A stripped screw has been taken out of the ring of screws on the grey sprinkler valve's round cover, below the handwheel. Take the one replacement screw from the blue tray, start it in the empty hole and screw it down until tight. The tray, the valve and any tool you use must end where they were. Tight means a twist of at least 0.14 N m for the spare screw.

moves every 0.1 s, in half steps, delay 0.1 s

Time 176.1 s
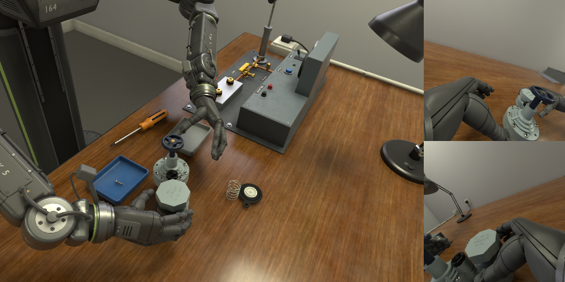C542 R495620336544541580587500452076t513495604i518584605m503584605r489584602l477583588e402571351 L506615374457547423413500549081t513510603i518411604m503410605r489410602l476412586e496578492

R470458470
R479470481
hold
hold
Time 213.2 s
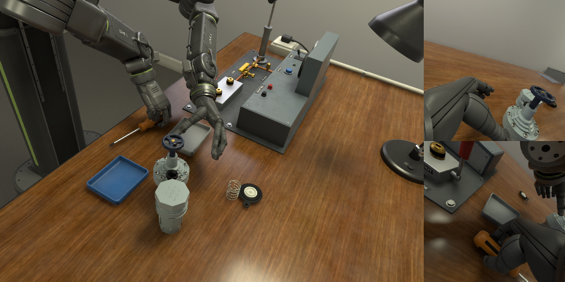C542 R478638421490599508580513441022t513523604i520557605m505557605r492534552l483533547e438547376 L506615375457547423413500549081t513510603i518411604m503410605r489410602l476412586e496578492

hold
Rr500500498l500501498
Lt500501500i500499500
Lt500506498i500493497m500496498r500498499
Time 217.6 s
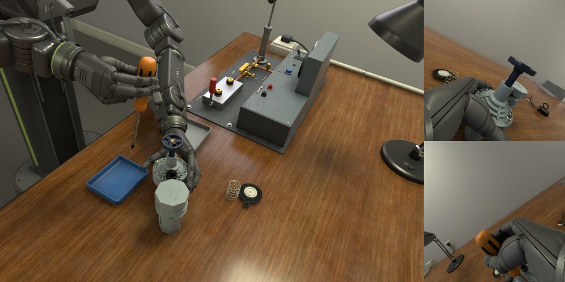C542 R482573367588524542544497410018t512525604i519555605m505555605r492535547l482535543e363554346 L493624357463531413408500539081t512514602i518408603m503408604r490408601l476411585e474601478

R505500490512506477500e497592512 Lt500498501i500499499m500506501r500506501l500503502
R509508489509506483500e503576510 Lt500501500r500505500l500503502
R513514487507504488500e509556509 Li500497499m500504500r500504500l500504502
R521518491e518542505 L500498502m500504499r500504500
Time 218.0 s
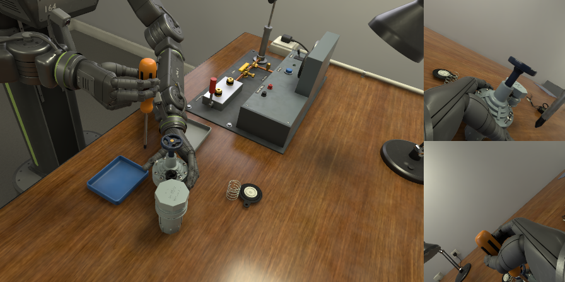C542 R483573365591511541541498409018t512525604i519555605m505555605r492535547l482535543e363567348 L493624357463531413408500539081t512511603i518408602m503414606r490414602l476416588e474601478

R522518495e520536505 Lm500504500r500505500l501503501
R516514499 Lm500505500
R508506501 Lm500506500r500504500
Lt500499500i500501500m499500500r500501500l500502501
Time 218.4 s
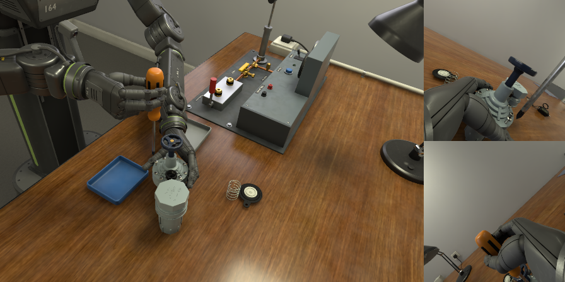C542 R487576364591509541541498409018t512525604i519555605m505555605r492535547l482535543e365573349 L493624357463531413408500539081t512512603i518406602m503418605r490419602l477419589e474601478

Lt500488503i500505502m500502500r500498500l500498499
Lt501478504i500510503m500504500
Lt501474504i499512504m500507500
Lt501480503i499510503m500510500
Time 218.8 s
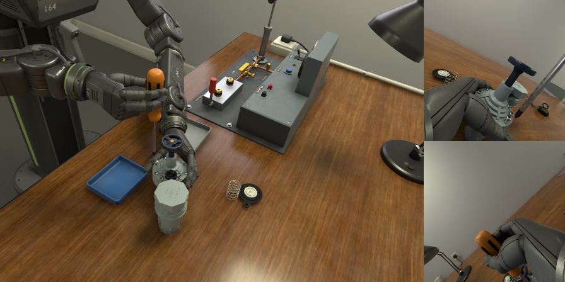C542 R487576364591509540541498409018t512525604i519555605m505555605r492535547l482535543e366573349 L493624357463531413408500539075t512502605i518412603m503418605r490418602l477418589e474601478

Lt500479500i499515504m500519498r500505500l500503502
R500496504 Lt500479500r500504500l500505502
Rt502519494m500488494r500501500 Lm500518498
Lt501479501r500503500
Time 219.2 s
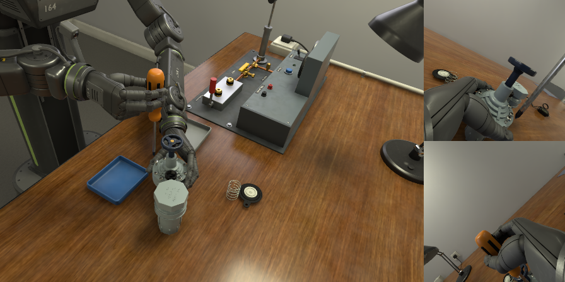C542 R487576364591509540541498409018t512525604i519555605m505555605r492535547l482535543e366573349 L493624357463531413408501539071t512501605i518414605m503420605r489420602l477421590e474601478

R500498504
hold
hold
R500500502500500498500 Lt501477501i499511503m500514499r501502500
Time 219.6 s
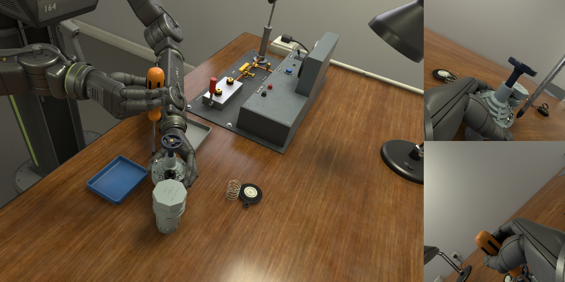C542 R487576364591509540541498409018t512524604i519554605m506554604r492536547l482535543e366574349 L493624357463531413408501539071t512502605i518415605m503421606r489422602l477423590e474601478

R498506502501500492500e497528508
R494512498501500488500e491550517
R494514496e491550517
Re493532512
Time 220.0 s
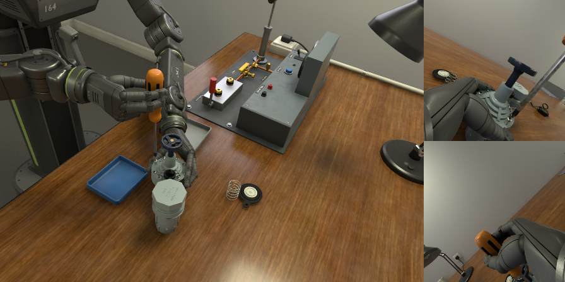C542 R487577364591505541541497409018t512524604i519554605m506554604r492536547l482535543e366577350 L493624357463531413408500539073t513502605i519412605m503422606r489423602l477423590e474601478

hold
hold
hold
R498498502
hold
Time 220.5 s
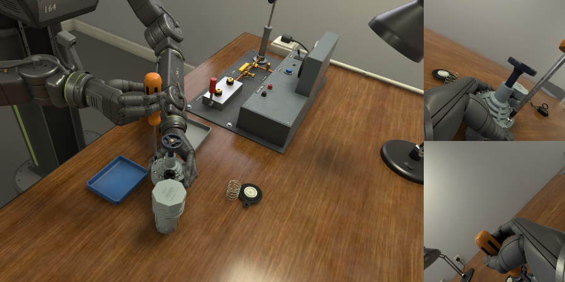C542 R486578363591504541541496409018t512524604i519554605m506554604r492536547l482535543e365581351 L493624357463531413408500539073t513502605i519412605m503422606r489423602l477423590e474601478

R498500502e498512506
R498502502
R500504502 Lt499477501m501512498
Re500518506
R500502504
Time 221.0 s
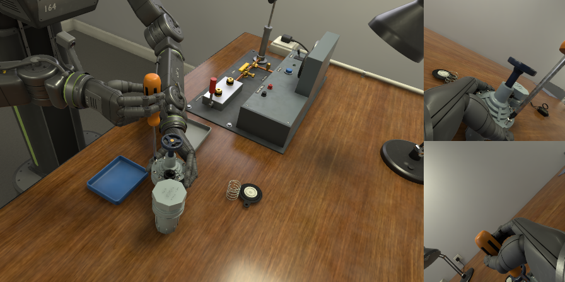C542 R486578363591504541541496409018t512524604i519554605m506554604r492536547l482535543e364582352 L493624357463531413408500539073t513502605i519412605m503422606r489423602l477423590e474601478

hold
Li497513503
hold
hold
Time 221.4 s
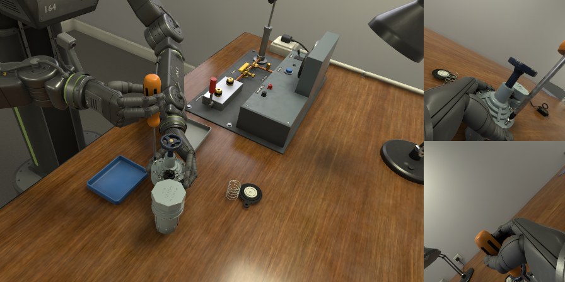C542 R486579363591504540541496409018t512524604i519554605m506554604r492536547l482535543e364584352 L493624357463531413408500540073t512502604i519412605m503422606r489423602l477423590e474601478

R500502502
R500504502500502498500
R500504502500514498500e509534515
R500502504500528498500e518556525
R500502506500540500500e530574536 Lt502477501i497512503
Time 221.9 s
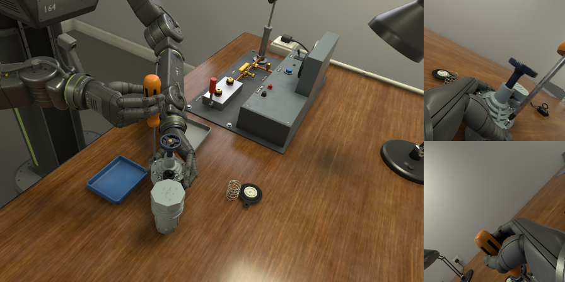C542 R486579363593503537538496407018t513524604i519554605m506554604r492536547l482535543e364585353 L493624357463531413408501540073t511502604i519412605m503422606r489423602l477423590e474601477

R500502506502544500500e541584545
R500502506502546500500e549590555
R500502504502546500500e556594564
R500502504502548500500e563592574
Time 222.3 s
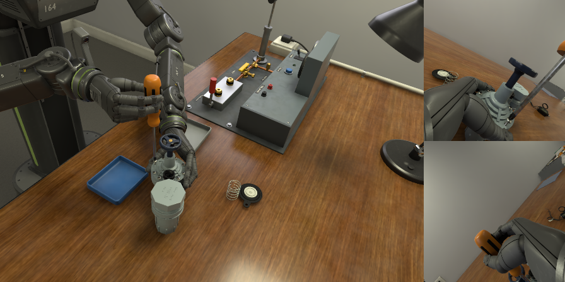C542 R486579363599503515515496401017t513525604i519554605m506554604r492536547l482535543e370597359 L493624357463531413408501540072t512502604i519412605m503422606r489423602l477423590e474601477

R500502504502548500500e569590583
R500502504502548500500e574582591
R500502506502548500500e576574597
R500500504502548500500e578564601 Lt503478501i496511502r501502500
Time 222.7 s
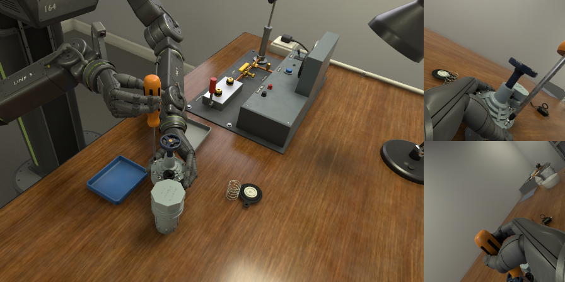C542 R486579362599503489490497401017t513525604i519554605m506554604r492536547l482535543e380611371 L493624357463531413408501540072t512502604i519412605m503422606r489423602l477423590e474601477

R500502506502546500500e574552597
R500502504502534500500
R500502504
hold
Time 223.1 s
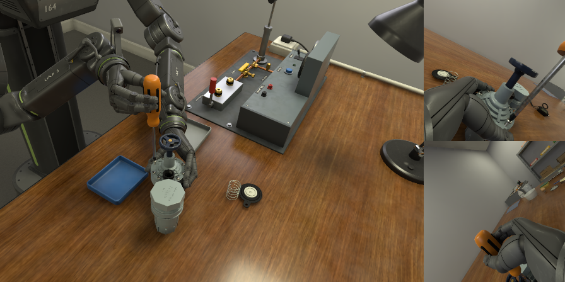C542 R486579362595503468468498405017t513525604i519554605m506554604r492536547l482535543e391620386 L493624357463531413408501540073t512503604i518412605m503423606r490423602l477423590e474601477

hold
hold
R502498502e503504512
R502496502t501515496i500493498m499492497e505508518
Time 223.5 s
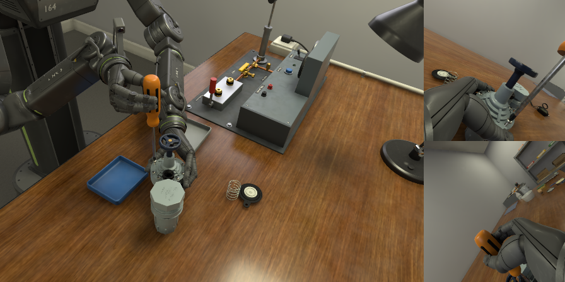C542 R486579362594503466466498406017t513525604i519554605m506554604r492536547l482535543e392621387 L493624357463531413408501540073t512503604i518412605m503423606r490423602l477423590e474601477

Rt500505499i500498499m499497499
R500498502500496500500t500499500i500501500m500501500
R498500500500474500500e468506498
R498500498498450500500
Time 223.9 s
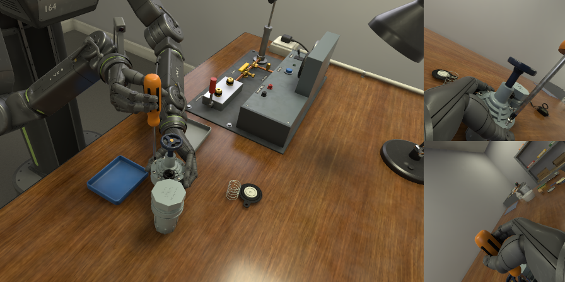C542 R486579362594503467467498406020t513523604i520555605m506555604r492536547l482535543e393622390 L493624357463531413408501540073t514503604i518412605m503423606r490424602l477423590e474601477

R496498498496430500500
R496496498496420500500t500499500i500501500r500500501l500500501 Lt499477502i497510503
R498496500496416500500m500501500l500499503e389418383
R498496500498416500500
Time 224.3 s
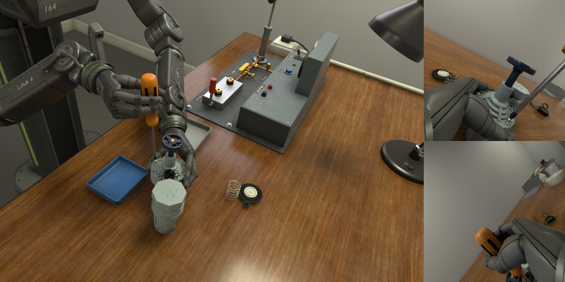C542 R487579362600503503503497400020t513523604i520555605m506555604r492536547l482535544e380619381 L493624357463531413408500540073t515503604i517412605m503423606r490424602l477423590e474601477

R498496500498416502500r500500501 Lt497477501i498512502
R498496498498418502500r500500501
R498496496498424502500r500500501
R498496496498434500500r500500501 Lt497478501i499508502m500513498r502503501
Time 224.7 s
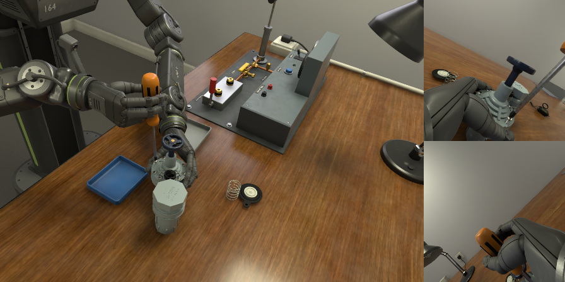C542 R487579364588504548548495412021t513522604i520556605m506556604r492536549l482534546e366601362 L493624357463531413408500540070t514501605i517415605m503421606r489423602l477423590e474601477

R496494494498442500500
R495494490498446500500r500499501
R493496486498448502500e531378460 Lt497479501r501502500
R493498486498446502500e544416475
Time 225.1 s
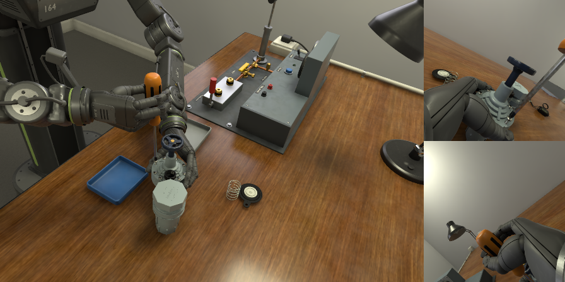C542 R487578365567504574574494433021t513522604i520556605m506556604r492535550l482534546e366576349 L493624357463531413408500539071t513501605i517414605m503421606r490422603l477423590e474601477

R495502492496436504500r500500501l501500501
R500502496496428504500r500499502
R502502500494420504500r500500502l500500501
R502502502496422504500
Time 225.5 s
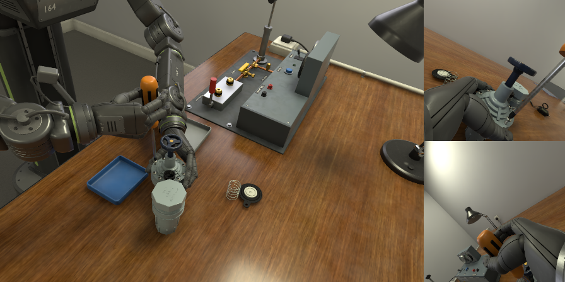C542 R485579363538505593593493463021t513522604i520556605m506556604r492535551l482534547e374566346 L493624357463531413408500539071t512501605i518414605m503421606r490422603l477423590e474601477

R500500504496442504500m500500501r500500501
L500500504
R498496504
Rt499502500i500499500m499498500r500499503l501499503
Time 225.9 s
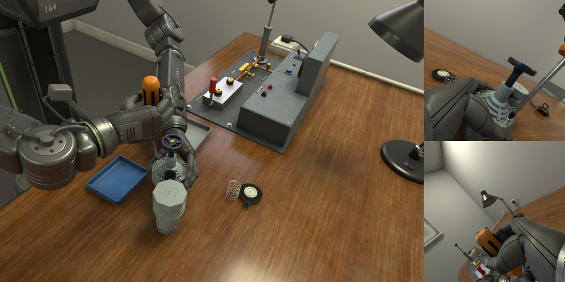C542 R485579364508507599600495492022t513522604i520556605m506556605r492535552l482534547e389565347 L493624357463531413408500539071t512501605i518414605m503421606r490422603l477423590e474601478

Rt499504500i500497500m499495500
hold
Rt500504500i500497500m500498500
Rt500498501i500497501m500501500
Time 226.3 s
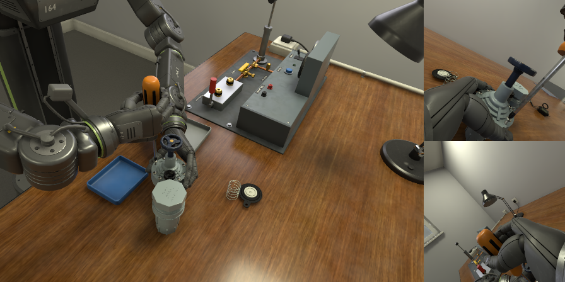C542 R484579364508507599600495493016t512525604i520554605m505553606r492534555l482533550e390565347 L493624357463531413408500539071t512501605i518414605m503421606r490422603l477423590e474601478

Rt500499500i500501500m500499499
Rt501509498i499497499m500494498r500500499l500500499 Lt500480501i499509502m500514499
Rt502520493i499494497m500490496r500500498l500500498
Rt503524490i499490496m500488495
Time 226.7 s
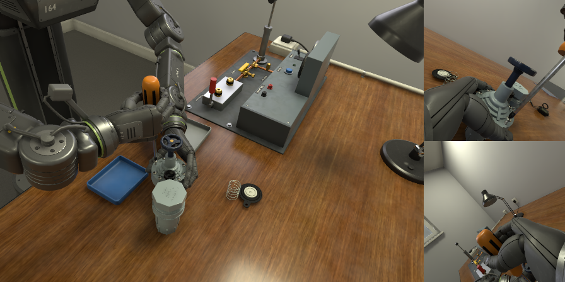C542 R484579364508507599600495493015t512526604i519553605m505552605r492534555l482533550e390565347 L493624357463531413408500539071t512501605i518414605m503421606r490422603l477423590e474601478

R500502502t502521492r500500498l501500498
R500504502500502500500i499490497m499488495r500500498l501500498
R498504504502518500500r500500498
R498504504502536500500r500500498l500500498
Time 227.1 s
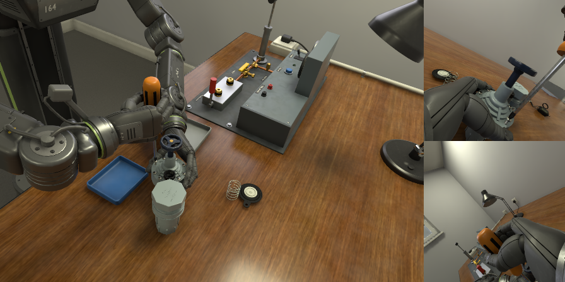C542 R485579364508507599600495492011t513528604i520552604m506551605r492534552l483533547e390565347 L493624357463531413408500540071t512501605i518414605m503421606r490422603l477423590e474601478

R496502504502552500500r499500498l500500498
R496502504502558500500
R496502504502560498500r500500498l500500498
R496500504502560498500
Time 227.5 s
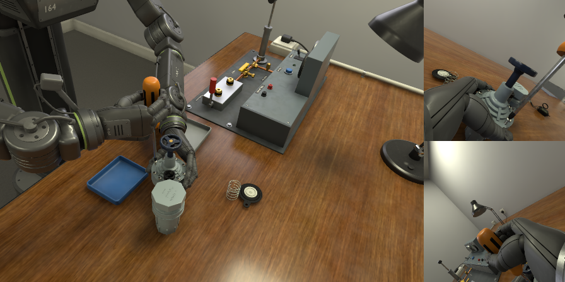C542 R485579364534506594594494466011t513528604i520552604m506551605r492534550l483533545e379565346 L493624357463531413408501540071t512501605i518414605m503421606r490422603l477423590e474601478

R496500506502562498500r500501498l500501499
R497500508502560500500
R497502510502556502500
R497502510502550502500
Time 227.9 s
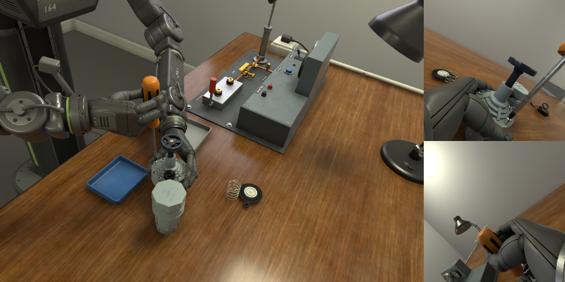C542 R486579363564504577577494437011t513528604i520552604m506551605r492535549l482534544e368569347 L493624357463531413408500540071t512501605i518414605m503421606r490422603l477423590e474601477

R495504508502550502500t501520492i498491497r500501499l500501499e480656567
R492504501502554500500e496672588 Lt501480501i498507502r500503501
R492502495502560498500e517672605
R492502495504564498500e537662617
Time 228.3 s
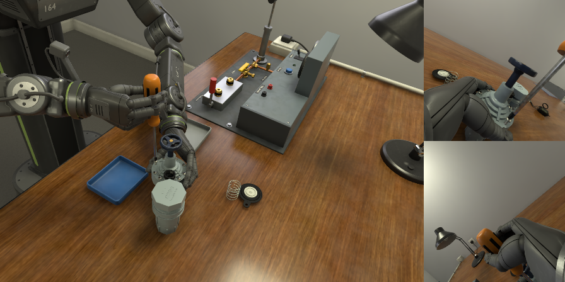C542 R486579365582505557558494418011t513528603i520552604m506551605r492536548l482534543e364590355 L493624357463531413408501540071t512501605i518413605m503421606r490421603l477423590e474601478

R496502498504564498500e556644624 Lt502480501r500501500
R498502500504564498500
R500502502504564496500e580602627
R502502504504564496500
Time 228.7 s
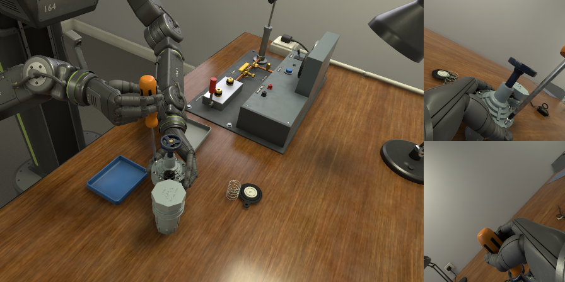C542 R486579363596504526526495404011t514528603i519552604m506551605r492536548l482535543e370613373 L493624357463531413408501540072t512501605i518412605m503421606r489421603l477423590e474601477

R502502506504562496500t500519493m499488494r500501499l500501500
R503502508504562498500e589546616
R503500508504562498500e583526588
R505500508502562498500e578510561
